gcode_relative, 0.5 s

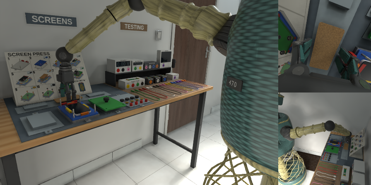R 782 -585 25, 0 0 -100, -58 82 0, 83. Base. Camera 487 412 349, -10 -95 -29, -99 10 3

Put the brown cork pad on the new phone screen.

G91 G1 X-1.4 Y1.8 Z6.9 A0.1 B0.0 C1.2 S63.5
